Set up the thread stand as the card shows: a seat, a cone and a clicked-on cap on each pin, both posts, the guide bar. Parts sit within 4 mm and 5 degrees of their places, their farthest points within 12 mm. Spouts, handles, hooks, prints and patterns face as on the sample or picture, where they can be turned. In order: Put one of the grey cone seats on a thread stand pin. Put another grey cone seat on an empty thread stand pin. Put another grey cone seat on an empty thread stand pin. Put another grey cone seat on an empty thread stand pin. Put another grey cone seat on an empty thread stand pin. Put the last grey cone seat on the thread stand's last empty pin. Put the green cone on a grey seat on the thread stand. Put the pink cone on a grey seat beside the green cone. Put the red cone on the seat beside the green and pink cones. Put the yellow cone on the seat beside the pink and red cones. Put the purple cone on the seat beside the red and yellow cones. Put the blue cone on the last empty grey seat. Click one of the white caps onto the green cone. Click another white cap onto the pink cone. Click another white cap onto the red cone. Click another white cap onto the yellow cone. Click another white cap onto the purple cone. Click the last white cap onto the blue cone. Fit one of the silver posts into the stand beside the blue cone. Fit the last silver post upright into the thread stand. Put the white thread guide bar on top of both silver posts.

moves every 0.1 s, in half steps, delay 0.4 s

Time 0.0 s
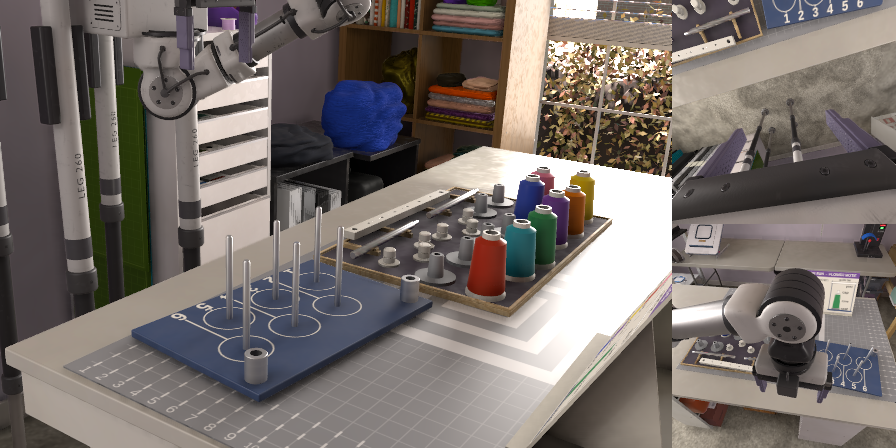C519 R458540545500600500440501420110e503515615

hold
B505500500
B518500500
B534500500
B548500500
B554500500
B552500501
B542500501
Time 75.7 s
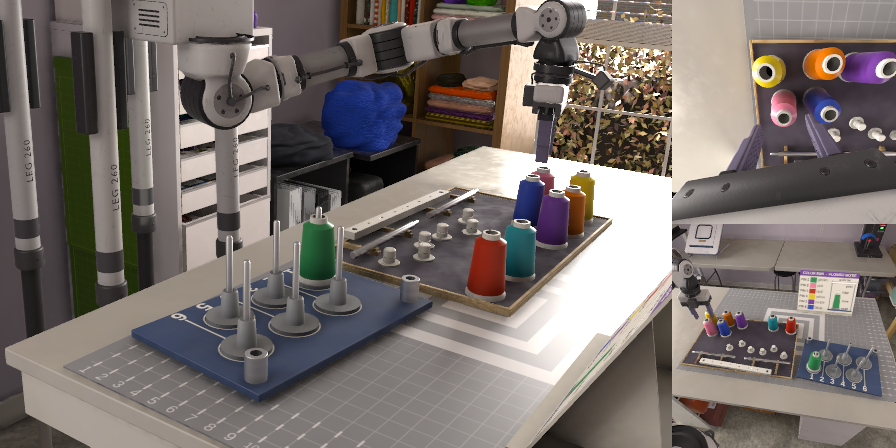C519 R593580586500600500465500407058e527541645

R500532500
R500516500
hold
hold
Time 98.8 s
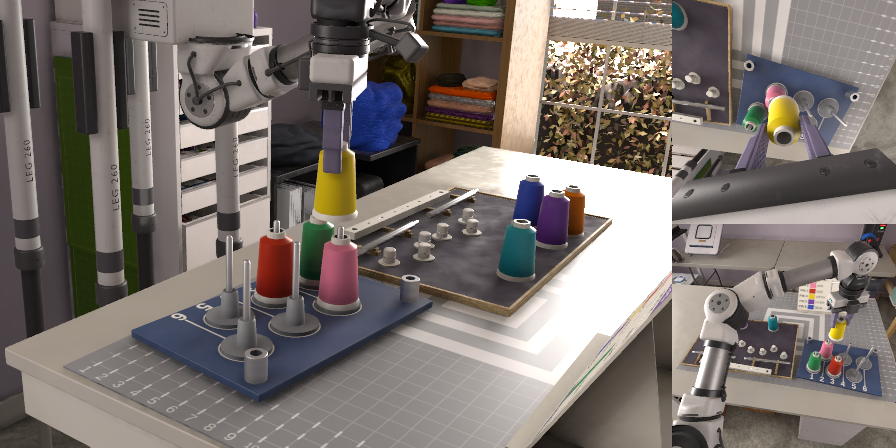C519 R500558473500600500481501402043e518521561

hold
hold
hold
hold
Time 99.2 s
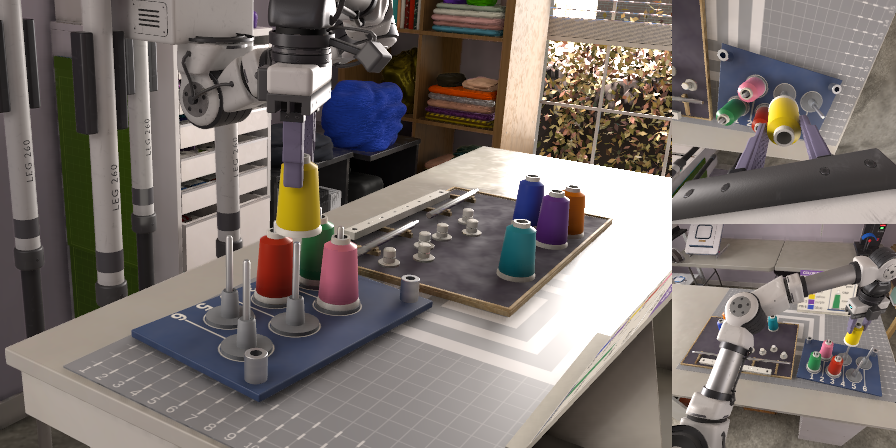C519 R491560464501600500481500402043e511522551

R502512501
R501528503
R502554501
R502574501
R500582500
R500578500
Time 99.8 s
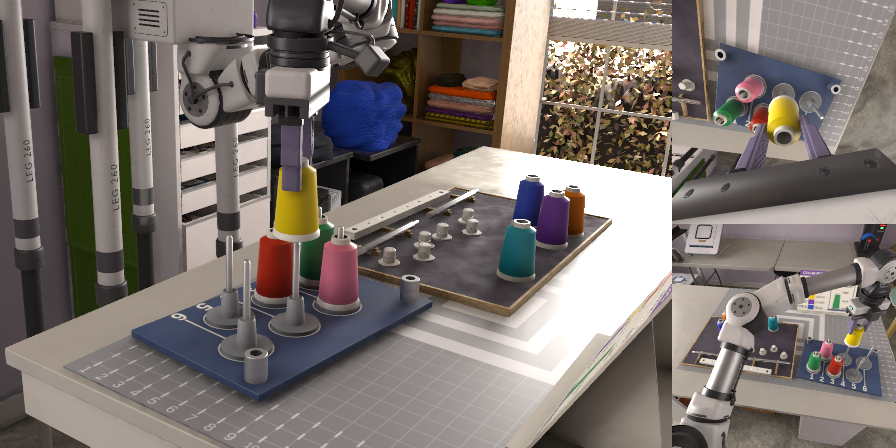C519 R491562464501600500481500402043e511523550

R500570500
R500560500
R500544500
R500530500
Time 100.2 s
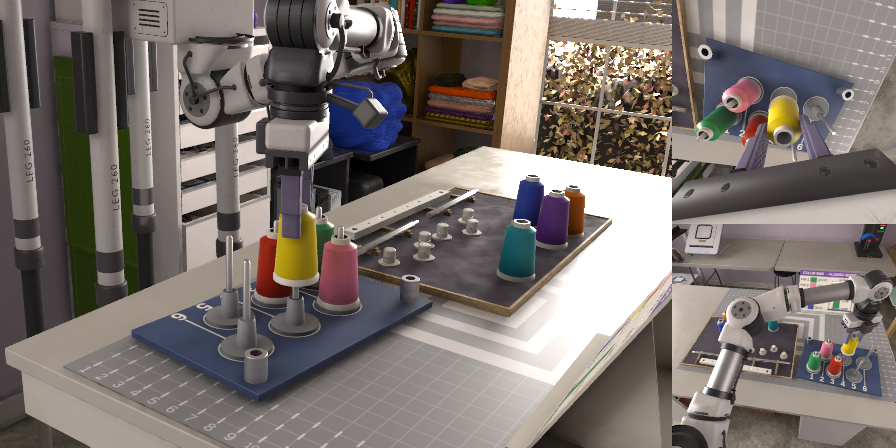C519 R491576464501600500481500402043e514529551

R500516500
hold
hold
R500502500500500500514
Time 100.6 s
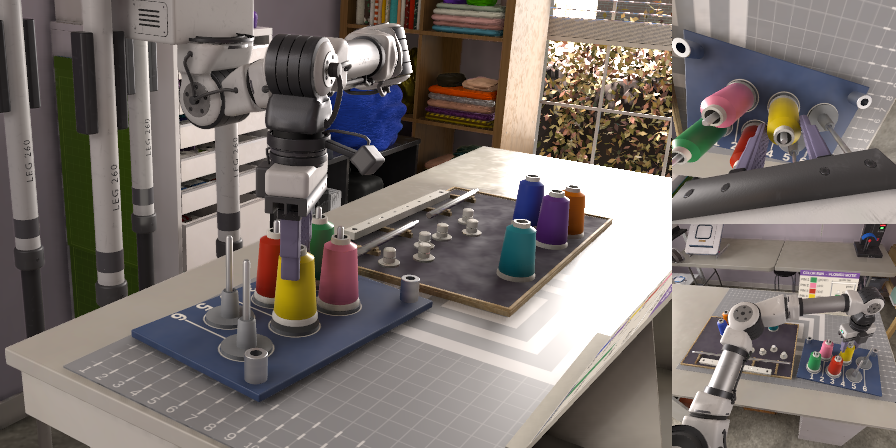C519 R491588464500600500481500402043e517534551

hold
hold
hold
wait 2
R500492500
